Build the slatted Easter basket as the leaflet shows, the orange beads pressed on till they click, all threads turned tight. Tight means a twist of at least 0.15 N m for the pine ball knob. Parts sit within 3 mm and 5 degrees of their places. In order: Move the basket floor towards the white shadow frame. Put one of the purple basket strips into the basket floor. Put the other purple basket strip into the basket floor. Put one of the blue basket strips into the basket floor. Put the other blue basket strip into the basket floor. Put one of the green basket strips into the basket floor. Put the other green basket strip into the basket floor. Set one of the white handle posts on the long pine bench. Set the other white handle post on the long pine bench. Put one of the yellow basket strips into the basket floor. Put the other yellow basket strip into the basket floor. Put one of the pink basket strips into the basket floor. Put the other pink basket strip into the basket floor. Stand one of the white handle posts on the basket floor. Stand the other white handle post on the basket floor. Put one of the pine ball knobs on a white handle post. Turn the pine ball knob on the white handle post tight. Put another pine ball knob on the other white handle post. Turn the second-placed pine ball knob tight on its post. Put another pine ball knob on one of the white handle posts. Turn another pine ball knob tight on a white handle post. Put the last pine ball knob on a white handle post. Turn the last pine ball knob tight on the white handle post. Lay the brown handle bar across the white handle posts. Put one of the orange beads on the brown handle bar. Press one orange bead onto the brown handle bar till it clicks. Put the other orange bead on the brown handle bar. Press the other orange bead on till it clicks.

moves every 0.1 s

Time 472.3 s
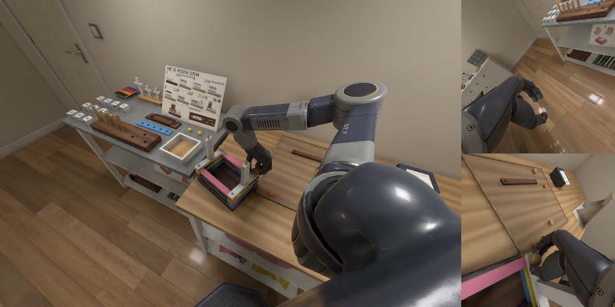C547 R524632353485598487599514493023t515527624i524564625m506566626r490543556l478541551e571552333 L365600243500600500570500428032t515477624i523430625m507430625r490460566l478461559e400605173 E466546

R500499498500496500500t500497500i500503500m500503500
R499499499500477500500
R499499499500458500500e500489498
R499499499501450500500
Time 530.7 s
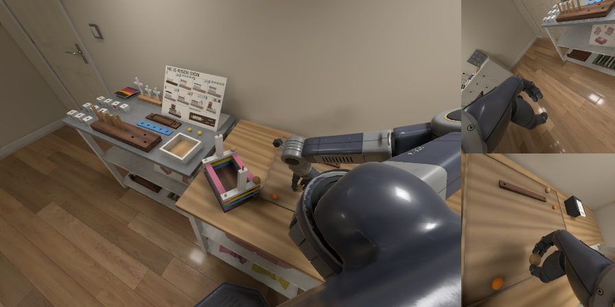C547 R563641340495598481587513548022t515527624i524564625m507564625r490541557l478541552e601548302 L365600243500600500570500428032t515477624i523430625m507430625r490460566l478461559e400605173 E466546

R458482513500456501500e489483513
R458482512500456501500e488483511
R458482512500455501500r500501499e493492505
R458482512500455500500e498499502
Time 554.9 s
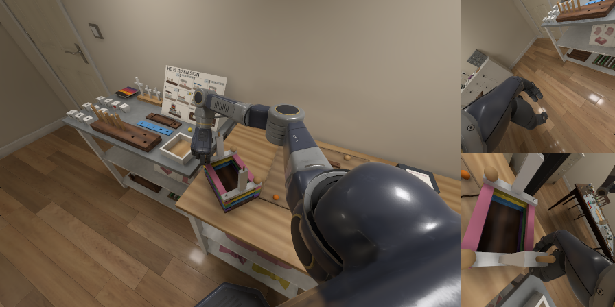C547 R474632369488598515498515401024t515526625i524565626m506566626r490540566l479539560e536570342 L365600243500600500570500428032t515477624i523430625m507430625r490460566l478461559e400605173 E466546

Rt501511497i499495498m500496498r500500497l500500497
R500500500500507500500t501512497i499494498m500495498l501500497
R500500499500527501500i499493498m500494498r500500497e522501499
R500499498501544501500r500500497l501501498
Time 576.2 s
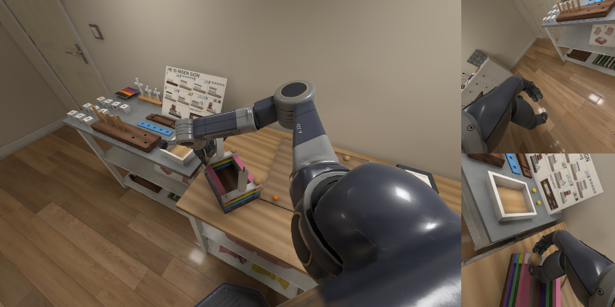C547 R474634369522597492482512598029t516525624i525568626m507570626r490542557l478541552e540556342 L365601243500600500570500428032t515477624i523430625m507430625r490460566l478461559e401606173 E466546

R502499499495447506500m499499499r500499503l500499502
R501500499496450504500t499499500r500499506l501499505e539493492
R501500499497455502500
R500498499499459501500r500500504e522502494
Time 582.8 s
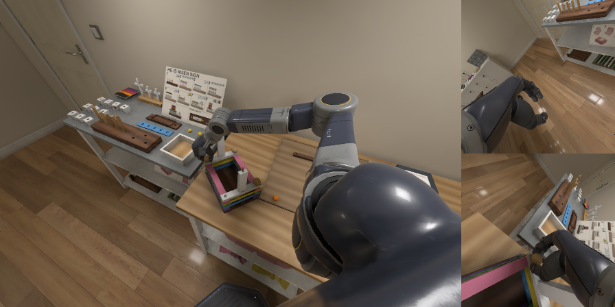C547 R475634370518598506410514541020t515529624i523563625m506566625r489543556l478542551e563560338 L365602243500600500570500428032t515477624i523430625m507430625r490460566l478461559e401606173 E466546

R502499500500518499500
R502499500501523500500e490491503
R502499500501514500500
R502499500500505500500
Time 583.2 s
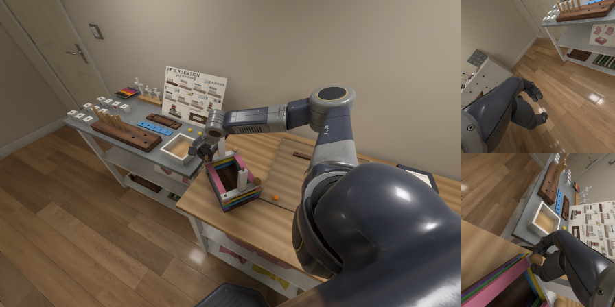C547 R475634370519598502422514561020t514530624i523562625m507566625r489543556l478542551e560556338 L365601243500600500570500428032t515477624i523430625m507430625r490460566l478461559e401606173 E466546

hold
R501499499500500500500
R502499499500505500500t508533486i498483494m499481491
R502499500500518500500
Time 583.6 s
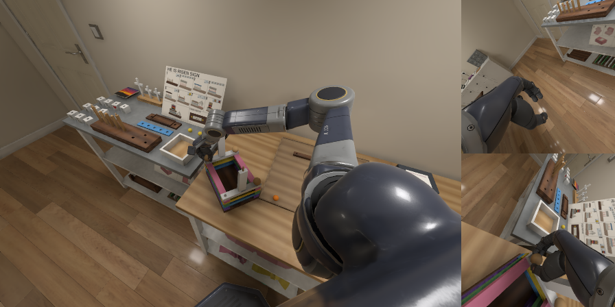C547 R475634370519598501425514564020t514530624i524562625m507566625r489543556l478542551e560556339 L365601243500600500570500428032t515477624i523430625m507430625r490460566l478461559e401606173 E466546

R502499500500523500500
R502499499500514500500
hold
hold
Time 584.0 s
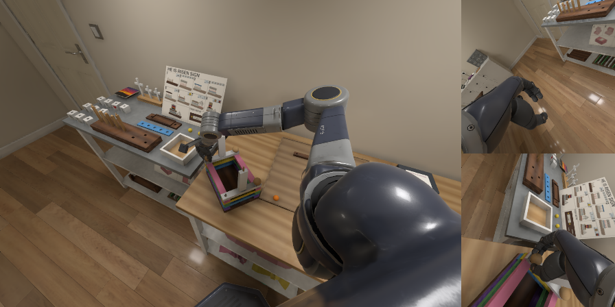C547 R475634370519598497440514578020t514530624i525562625m508567625r489543556l478542551e557557339 L365601243500600500570500428032t515477624i523430625m507430625r490460566l478461559e401606173 E466546

R503499499501514499500t509533486m498480491e488496503
R504499500502525498500
R503499499502519498500
hold
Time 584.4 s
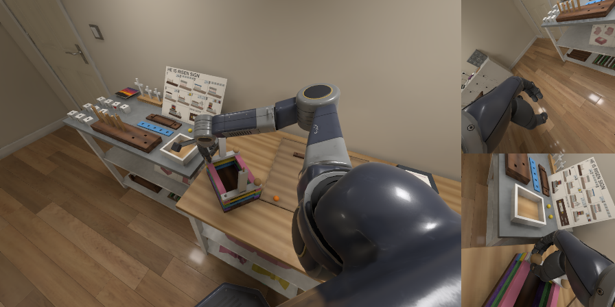C547 R476634371519598495460513591019t515530624i525562625m508567625r489543556l478542551e552556340 L365601243500600500570500428032t515477624i523430625m507430625r490460566l478461559e401606173 E466546

hold
hold
Rt505517495i497492498m498489496
Rt499500500i500499500m500499500
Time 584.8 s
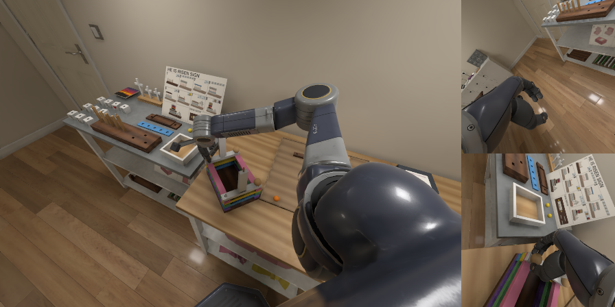C547 R476634371520598495460513591020t515530624i525562625m508567626r489543556l478542551e552556340 L365601243500600500570500428032t515477624i523430625m507430625r490460566l478461559e401606173 E466546

Rt500498500i500501500m500501500
R502500499t500497500i500502500m501502500
Rt500497499i500503499m500503499
Rt500496500i499505499m500503499r500499502l500499501
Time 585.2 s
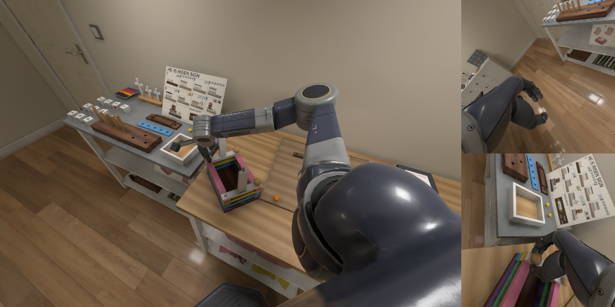C547 R476634371520598495461513591026t515527624i526566626m508570626r489543556l478542551e552556341 L365601243500600500570500428032t515477624i523430625m507430625r490460566l478461559e401606173 E466546

Ri499505499m499502499r500500504l500500503
Ri498504500m499499500r500499504l500499504
Ri499501500m499497500r501497504l501497504
Ri499499500r501498504l501498505
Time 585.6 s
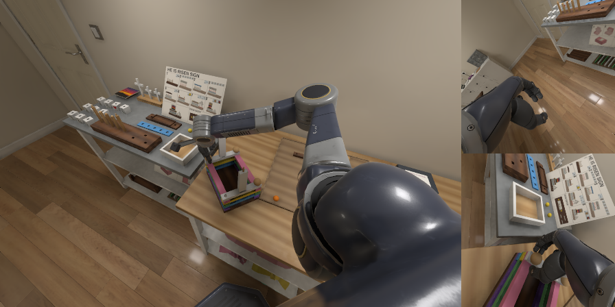C547 R476634371520598495461513591032t515524624i524571625m507571625r490541561l478540555e552556341 L365601243500600500570500428032t515477624i523430625m507430625r490460566l478461559e401606173 E466546

Rr500499505
hold
Rl500500502
Rr500500501
Rm499498500
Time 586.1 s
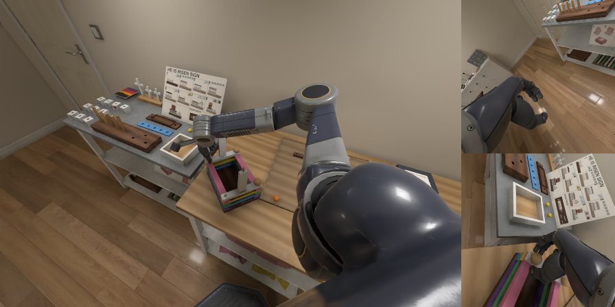C547 R476634371520598495461513591031t515524624i524569625m507570625r490540566l478539560e552556341 L365601243500600500570500428032t515477624i523430625m507430625r490460566l478461559e401606173 E466546

Rt500504500i500497500m499500500
R501500500
R502500501499500501500i500497501
Rt500503501i500499501
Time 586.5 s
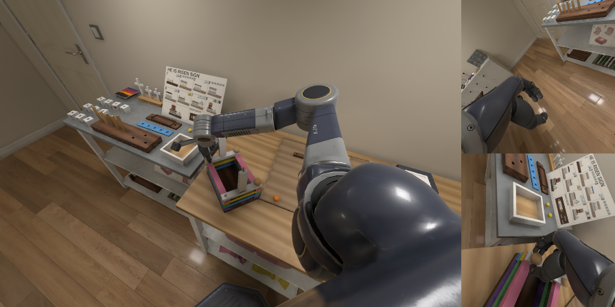C547 R476634371519598494461513591026t515527624i524567625m506570625r490540566l478539560e552556341 L365601243500600500570500428032t515477624i523430625m507430625r490460566l478461559e401606173 E466546

Rt500499500
Rt500504499i500498499m500497499l501500499
Rt500506498i499496498m500496499r500500497l501500497
hold
R501499499501503500500t500507498i499496499m500496499r500500497l501500497
R501499499501506499500t500509498i500495499r500500497l501500497
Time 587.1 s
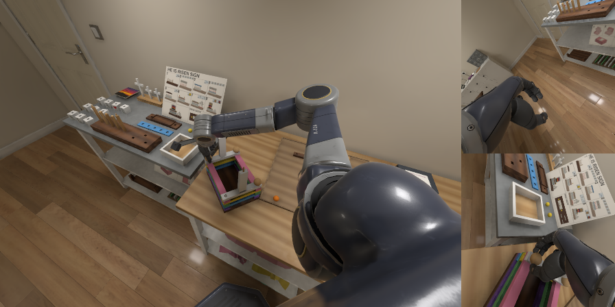C547 R476634371519598494462513592024t515529624i524566625m506568625r490540563l479539557e552557341 L365601243500600500570500428032t515477624i523430625m507430625r490460566l478461559e401606173 E466546

R501499500501506499500t501510498i499494499m500495499
Ri499494499r500500497l500500498
Rr500500497l500500498
Rt502511497l500500498
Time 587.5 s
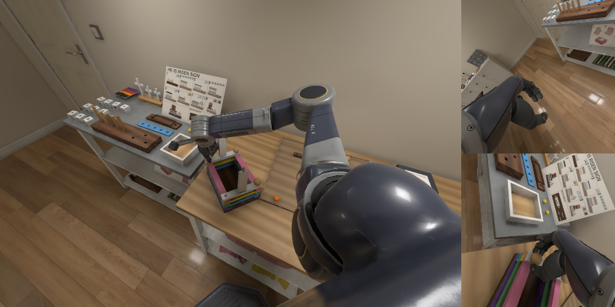C547 R476634371520598494467513594023t514529624i524566625m506568625r490540560l479539554e550557341 L365601243500600500570500428032t515477624i523430625m507430625r490460566l478461559e401606173 E466546

Rt502512497i499494498m500494498r500501498l500501498
Rt503521493i498489497m500490496
Rt505532486i498483494m500485493l500501499
R501499500500504500500t505533486r500501499l500501499
R501499500501512499500t504530488i497484495m500486495e487498502
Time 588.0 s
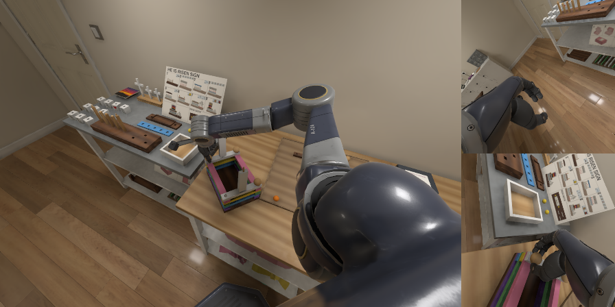C547 R476634371520598493470513594020t515531624i525565625m506567624r490541557l478540552e550557341 L365601243500600500570500428032t515477624i523430625m507430625r490460566l478461559e401606173 E466546

R501499500502517498500t504526490i497486495m500487495l500501499
R501499500502518498500t506528489i496485495m499486495r499501499
R501499499502514498500t508531487i496484494m499484494
Rt510532486i496484494m499483493r499501499
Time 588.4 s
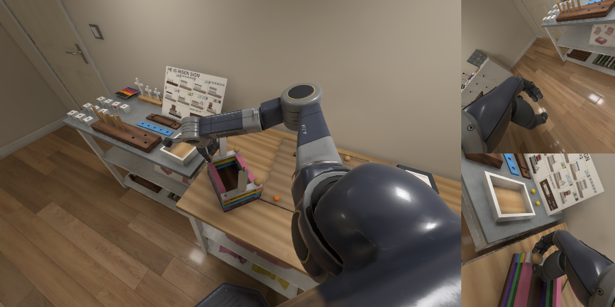C547 R476634371520598491493511599020t510531623i525564625m506567625r490542556l478541551e543557342 L365601243500600500570500428032t515477624i523430625m507430625r490460566l478461559e401606173 E466546

Rt512532486r500501499
Rt513532486i497483494
hold
R502499498500506499500
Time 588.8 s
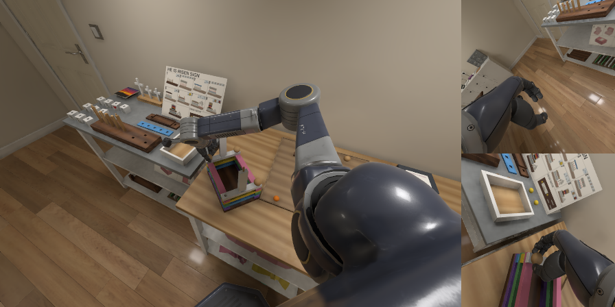C547 R476634371521597491494510599019t510532623i525564625m506567625r490543556l478541551e543557342 L365601243500600500570500428032t515477624i523430625m507430625r490460566l478461559e401606173 E466546

R502499498501517498500t514532486
R502498498501518498500e479502501
R501498498
R501498498500503499500t517532486i495483494m499481492
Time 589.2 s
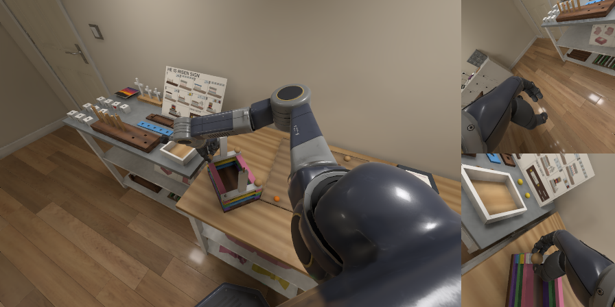C547 R476634371521597489512509599019t509532623i526563625m506568625r490543556l478541551e538557342 L365601243500600500570500428032t515477624i523430625m507430625r490460566l478461559e401606173 E466546

hold
Rt518532485
Rt514527490i496486495m500485494
Rt506511497i499494498m500495498
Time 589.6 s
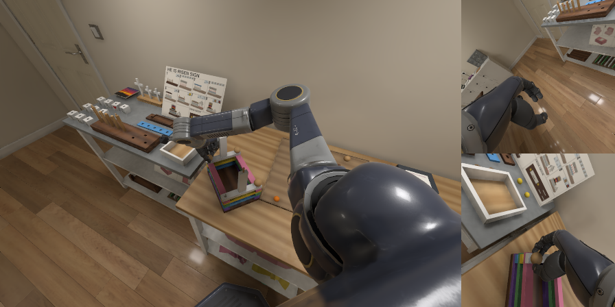C547 R476634371521597488513509599019t510532623i525564625m505567625r490543556l478541551e537558342 L365601243500600500570500428032t515477624i523430625m507430625r490460566l478461559e401606173 E466546

Rt499500500i501500500m500501500
Rt499498500i500501500m500502500
Rt499497500i500502500m500503500
Rt500497500i500502500m500503500
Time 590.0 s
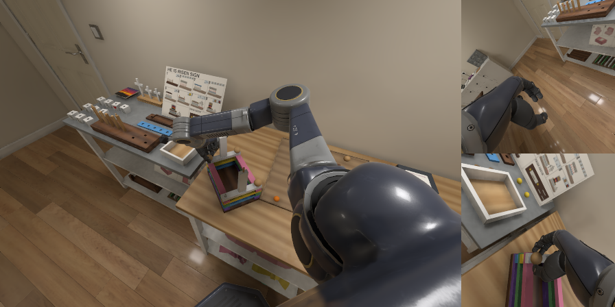C547 R476634371521597488513509599025t509529623i526567625m506571626r490543556l478541551e537558342 L365601243500600500570500428032t515477624i523430625m507430625r490460566l478461559e401606173 E466546

hold
Rt500498500
R501500500m500498500
Rm500496500
Rt503497501i499500500r500499502l500499501
Rt504498501i498500500r500497503l501497503
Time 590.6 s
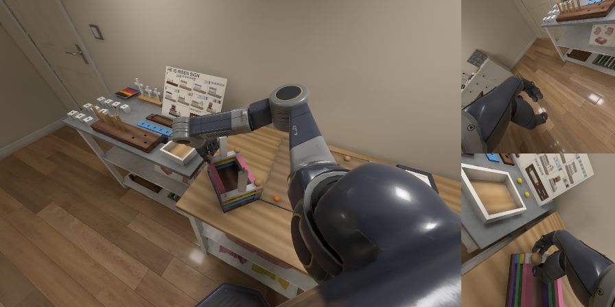C547 R476634371521597488513509599028t509526624i526568625m506570626r490542556l478541551e537558342 L365601243500600500570500428032t515477624i523430625m507430625r490460566l478461559e401606173 E466546

Rr500497503
Rm501499499r500499503l501499502
Rl500500501
R501499499t501497500i500503500m501501499l500500501
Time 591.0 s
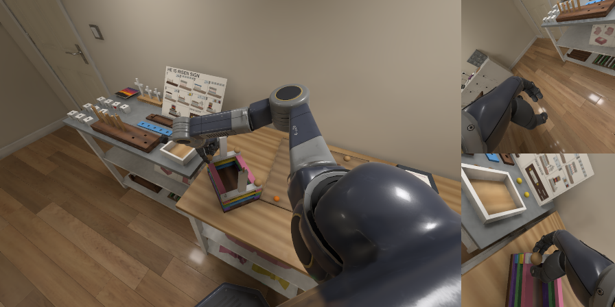C547 R476634371521597488513509599030t512525624i524568625m506570625r490540560l478539554e537558342 L365601243500600500570500428032t515477624i523430625m507430625r490460566l478461559e401606173 E466546

R501494499t502496500i500504500m500503499r500500502l500500502
R501488499
R501479499t502498500m500502500r500500502l500501504
R501471499i499501500r500500502e501485499
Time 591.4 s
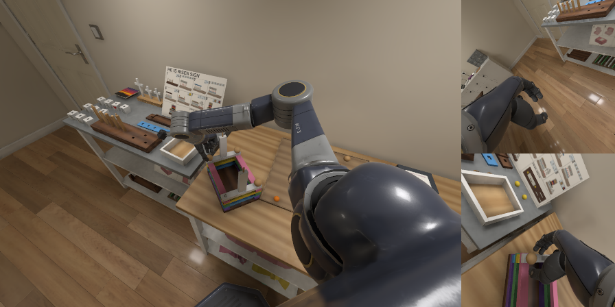C547 R476627371521597488513509599037t514521624i524572626m506573625r490540562l478539557e538555342 L365601243500600500570500428032t515477624i523430625m507430625r490460566l478461559e401606173 E466546

R501465500r500500502e502481498
R501463500r500500502l501500501e503480497
R501463499r500500502e501482497
R502463499r500500502l501500501e501483497
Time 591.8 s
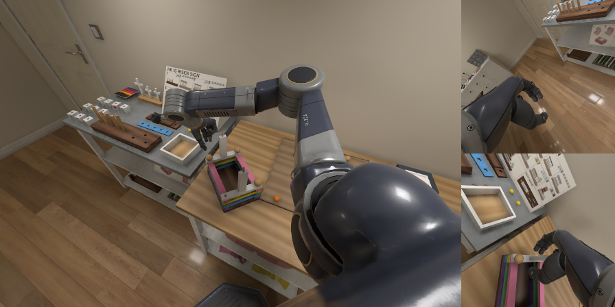C547 R476613371521597488513509599037t515521624i523573626m507573625r490540564l479539559e539546341 L365601243500600500570500428032t515477624i523430625m507430625r490460566l478461559e401606173 E466546

R507465501e507483496
R514468504
R527474509500500501500e526499497
R541481513e538515498
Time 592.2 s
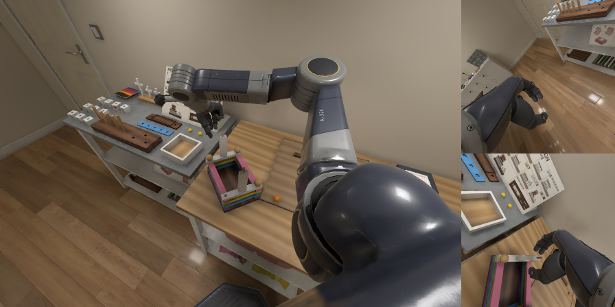C546 R485598374521597489513509599037t515521624i523573626m507573625r490540566l479539560e547541340 L365601243500600500570500428032t515477624i523430625m507430625r490460566l478461559e401606173 E466546

R552487516499501501500e545520495
R556491518499501502500e546517490
R557495518e547514485
R557499518500500501500e542508482
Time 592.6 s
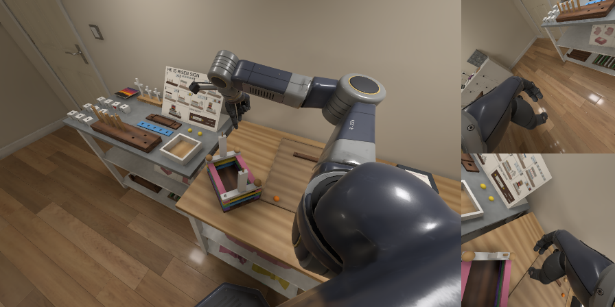C547 R508595382518597487514510599037t515521624i523573626m507573625r490540566l479539560e567549335 L365601243500600500570500428032t515477624i523430625m507430625r490460566l478461559e401606173 E466546

R554505517500500501500e537507481
R550512515e533510481
R541524513500500501500e526516484
R532537510e520522487
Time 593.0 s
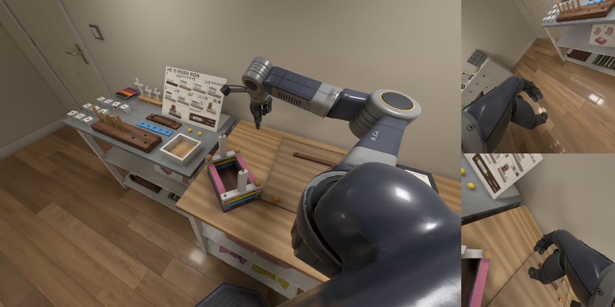C546 R528603389517598487514511598037t515521624i523573626m507573625r490540566l479539560e582554327 L365601243500600500570500428032t515477624i523430625m507430625r490460566l478461559e401606173 E466546

R525547508500501500500e514526491
R521553506e510526492
R518553505500500501500e508527492
R516549504e505526493
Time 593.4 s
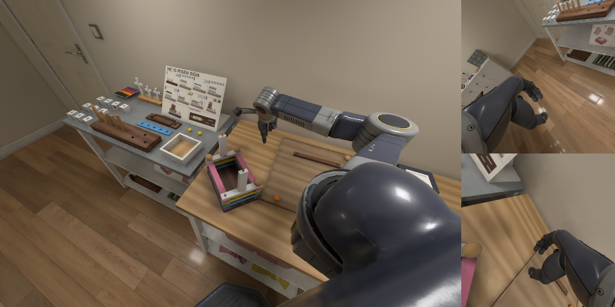C547 R536623391516598486514512598037t515521624i523573626m507573625r490540566l479539560e587565323 L365600243500600500570500428032t515477624i523430625m507430625r490460566l478461559e400605173 E466546

R513537503
R509525501
R504512500
R501503499
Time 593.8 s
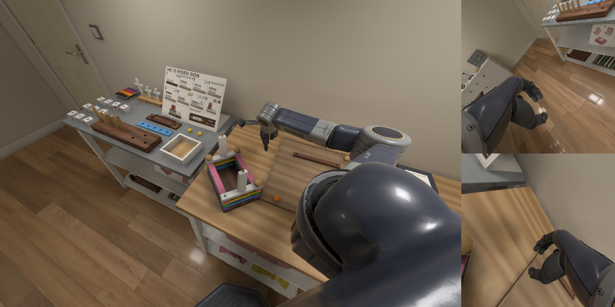C547 R540636393516598486514512598037t515521624i523573626m507573625r490540566l479539560e587572321 L365601243500600500570500428032t515477624i523430625m507430625r490460566l478461559e401606173 E466546

hold
R500499499
hold
B494496500
B482489499
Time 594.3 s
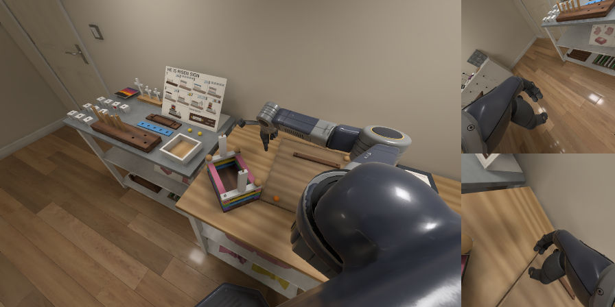C547 R541636392516598486514512598037t515521624i523573626m507573625r490540566l479539560e588572320 L365602243500600500570500428032t515477624i523430625m507430625r490460566l478461559e402606173 E466546

B470482499
B460477498
B453473498
B451471498
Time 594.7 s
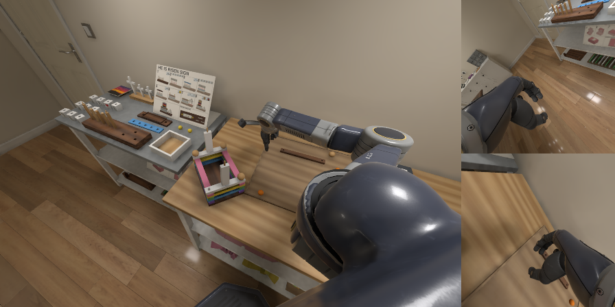C547 R541636392516598486514511598037t515521624i523573626m507573625r490540566l479539560e588572320 L366601242500600500570500428032t515477624i523430625m507430625r490460566l478461559e401606173 E466546

B454472498
B461476498
B470482498
B482490499
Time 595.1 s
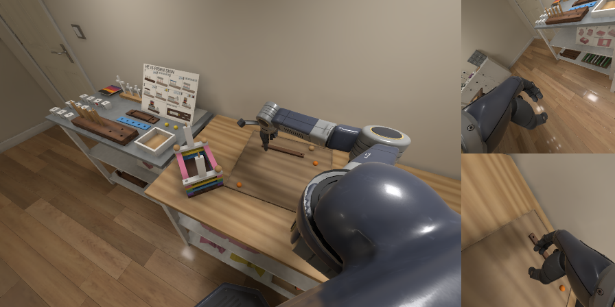C546 R540636393515598486514512598037t515521624i523573626m507573625r490540566l479539560e586572322 L365601243500600500570500428032t515477624i523430625m507430625r490460566l478461559e399606174 E466546

hold
hold
hold
hold
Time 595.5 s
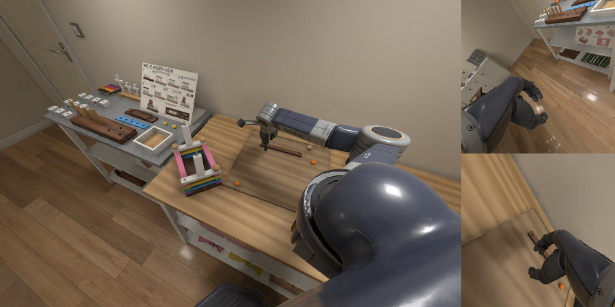C547 R540636393516598486514512598037t515521624i523573626m507573625r490540566l479539560e588572321 L365602243500600500570500429032t515477624i523430625m507430625r490460566l478461559e401606173 E466546

hold
hold
hold
hold
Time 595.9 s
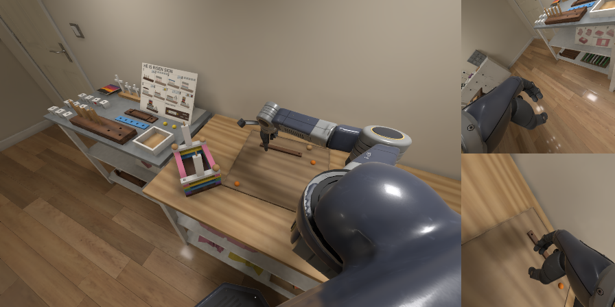C546 R540636393516598486514512598037t515521624i523573626m507573625r490540566l479539560e587572321 L365601243500600500570500428032t515477624i523430625m507430625r490460566l478461559e400606173 E466546

hold
hold
R509500501
R519502504
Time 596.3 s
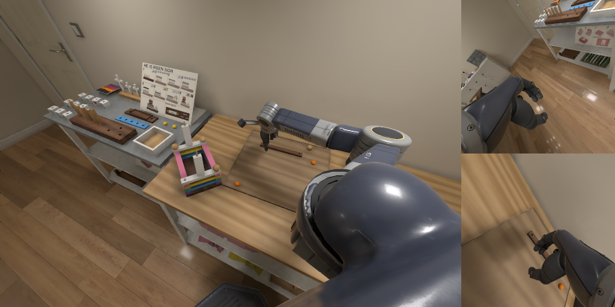C547 R542636393516598486514512598037t515521624i523573626m507573625r490540566l479539560e588572320 L365601243500600500570500428032t515477624i523430625m507430625r490460566l478461559e401606173 E466546

R533504509500500501500
R543506513e511501488
R550507515500501501500e511501487
R553507516500501501500e509504488
